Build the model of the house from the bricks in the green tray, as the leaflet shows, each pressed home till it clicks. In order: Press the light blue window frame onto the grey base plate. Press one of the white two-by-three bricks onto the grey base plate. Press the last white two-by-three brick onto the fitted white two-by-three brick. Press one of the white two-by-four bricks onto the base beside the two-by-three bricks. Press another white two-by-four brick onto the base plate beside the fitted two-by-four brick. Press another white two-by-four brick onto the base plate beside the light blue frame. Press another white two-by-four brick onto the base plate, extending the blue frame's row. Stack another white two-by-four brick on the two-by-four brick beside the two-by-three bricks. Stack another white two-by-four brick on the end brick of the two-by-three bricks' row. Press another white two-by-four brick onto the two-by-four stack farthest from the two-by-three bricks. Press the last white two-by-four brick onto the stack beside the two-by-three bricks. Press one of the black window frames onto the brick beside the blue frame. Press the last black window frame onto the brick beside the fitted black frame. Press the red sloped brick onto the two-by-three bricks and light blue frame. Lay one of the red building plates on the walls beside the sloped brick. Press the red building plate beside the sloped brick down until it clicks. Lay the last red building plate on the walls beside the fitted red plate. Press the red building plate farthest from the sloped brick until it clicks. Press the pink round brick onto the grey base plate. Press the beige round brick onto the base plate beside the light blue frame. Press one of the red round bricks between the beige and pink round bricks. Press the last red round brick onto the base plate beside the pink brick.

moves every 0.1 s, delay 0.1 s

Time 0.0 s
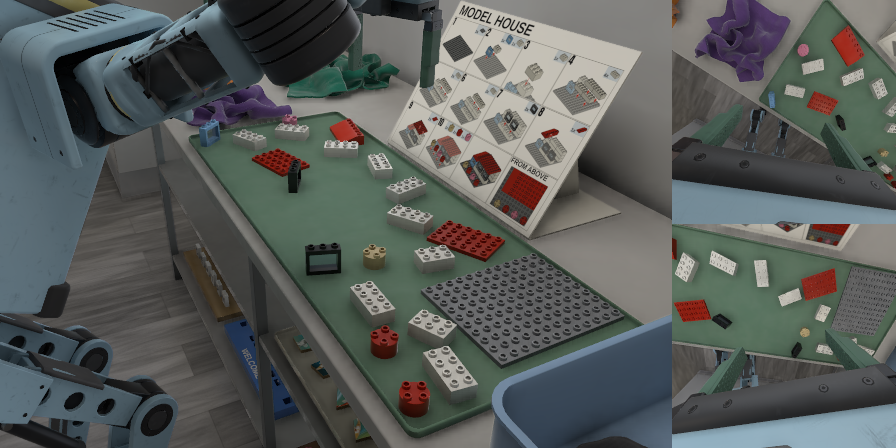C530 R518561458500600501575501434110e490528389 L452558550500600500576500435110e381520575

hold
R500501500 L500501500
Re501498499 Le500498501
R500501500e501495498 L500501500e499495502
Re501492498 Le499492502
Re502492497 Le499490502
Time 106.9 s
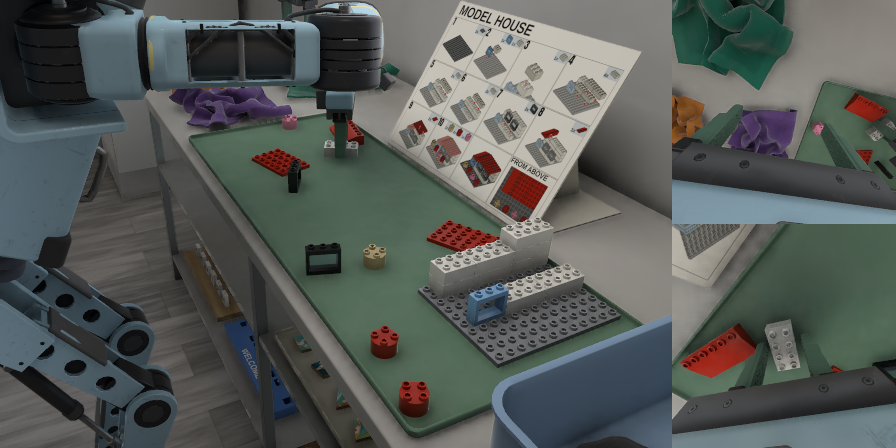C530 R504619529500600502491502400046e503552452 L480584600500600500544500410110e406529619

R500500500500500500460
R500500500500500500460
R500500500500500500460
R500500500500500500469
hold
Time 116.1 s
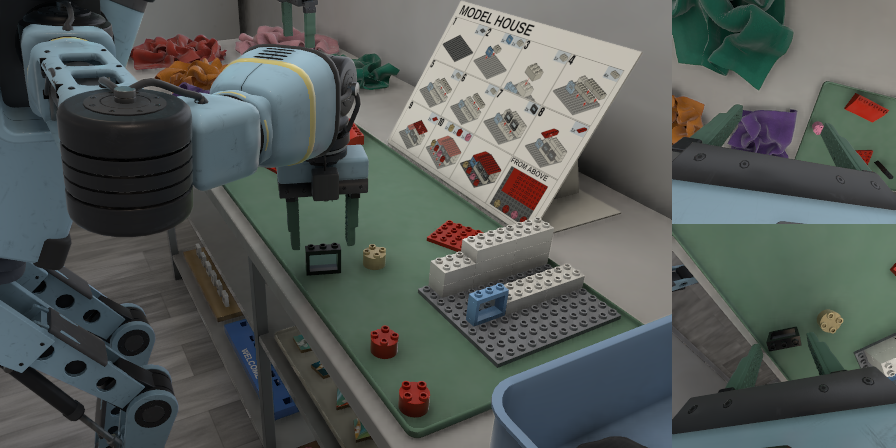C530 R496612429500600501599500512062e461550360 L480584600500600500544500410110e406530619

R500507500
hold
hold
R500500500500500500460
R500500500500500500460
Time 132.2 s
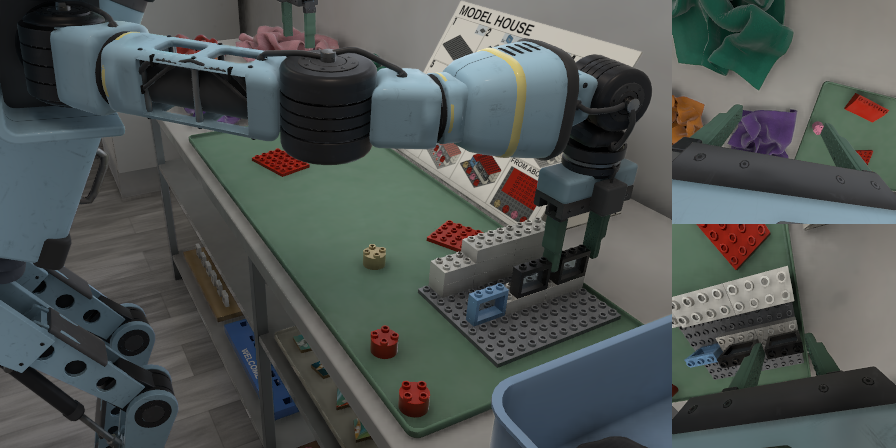C530 R575607415501600502590498544052e498553401 L480584600500600500544500410110e406530619

R495480510500503500500
R490476520500508500500
R484482534500513500500
R478492545500517500500e498496495
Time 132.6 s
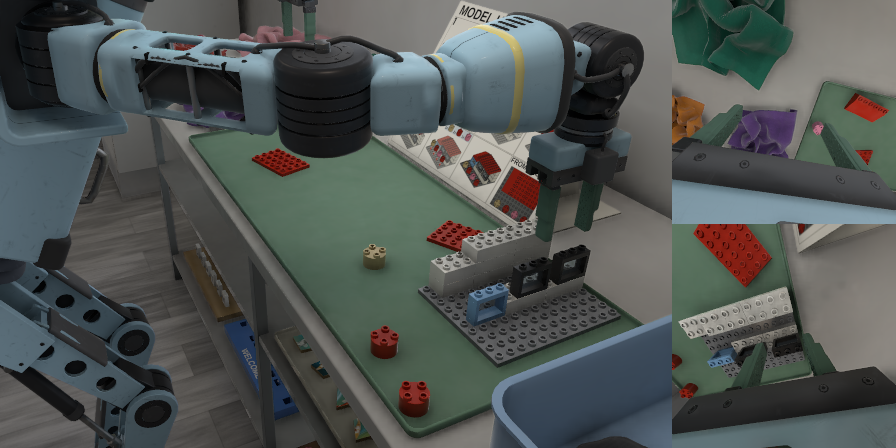C530 R571599421501600502593498537052e497550399 L480584600500600500544500410110e406530619

R475499549501519500500e499498497
R475500550501519500500e502500503
R475501550501519500500e504501508
R475502550501519500500e506502512
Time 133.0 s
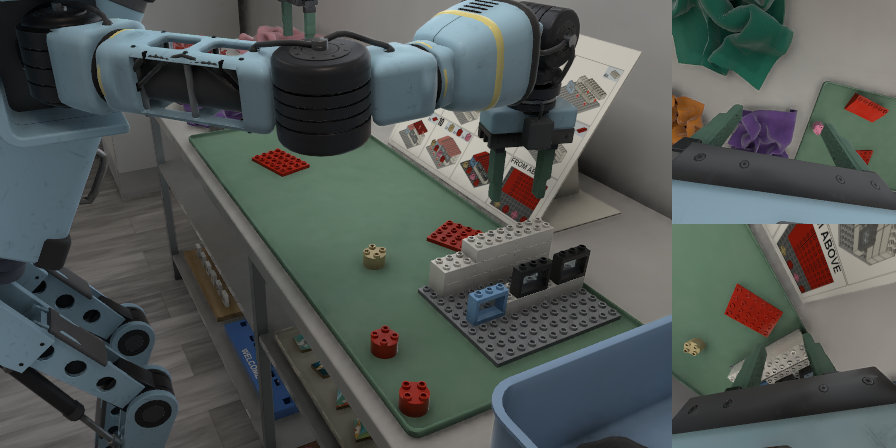C530 R559598446502600502600498506052e497549399 L480584600500600500544500410110e406530619

R475501550501519500500e507501515
R474502550500519501500e508501519
R475500550501519501500
R475501550501519500500
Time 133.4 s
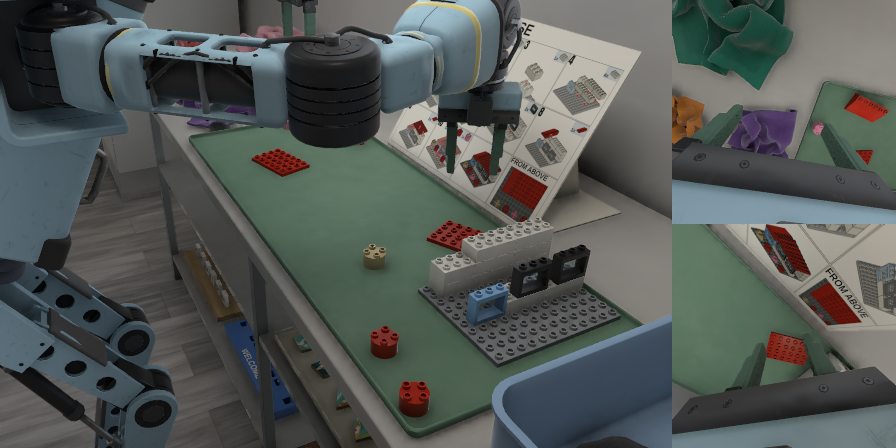C530 R550598465501600501598499481052e500549404 L480584600500600500544500410110e406530619

R475501550501519500500
R475501550501519500500e508500530
R475501550501519501500e507498533
R475501550500519501500e506499537
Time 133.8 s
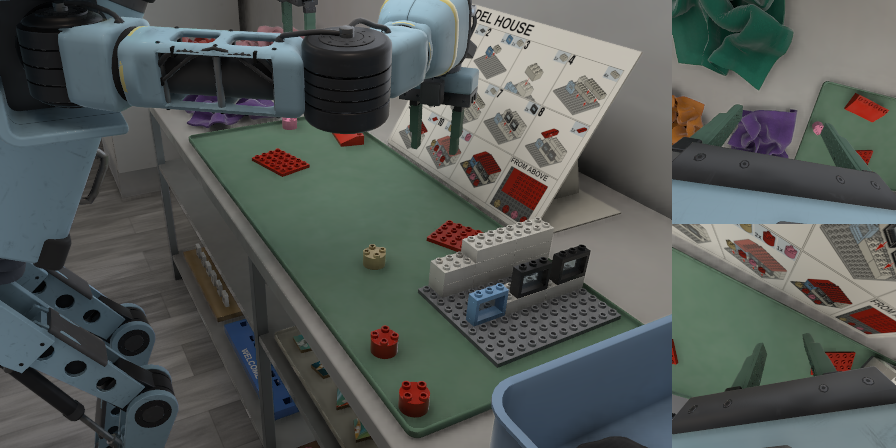C530 R538599489501600502587500451052e504550419 L480584600500600500544500410110e406530619

R475501550500519500500e504501537
R475502549501519500500e503501539
R475501550501519500500e500500539
R475501549501519500500e498500541
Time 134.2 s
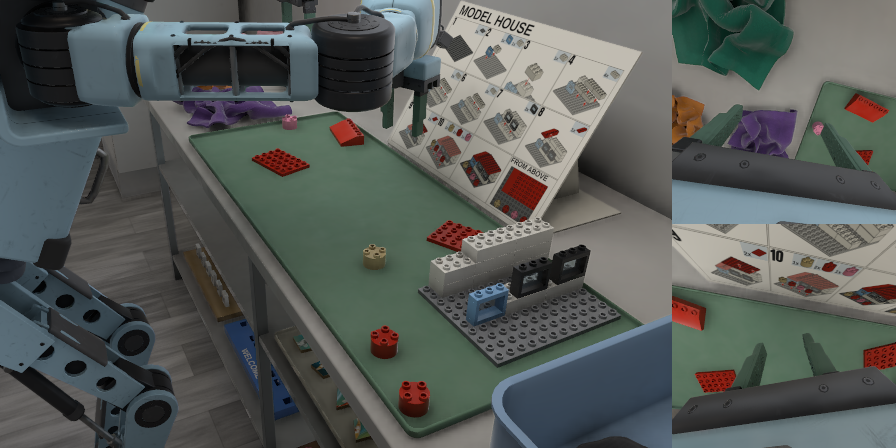C530 R527599511501600502570500429052e505550437 L480584600500600500544500410110e406530619

R475500550501519500500
R475501550500519500500
R475501550500519500500
R475503548501518500500
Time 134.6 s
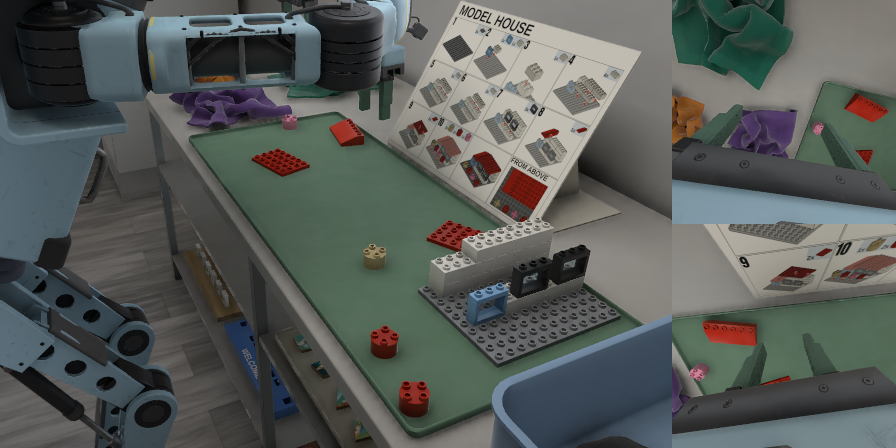C530 R516599533501600501547500412052e502551457 L480584600500600500544500410110e406530619

R477507544501517500500e485501541
R480512538501514500500e485502537
R486516528501510500500
R491520518501507500500
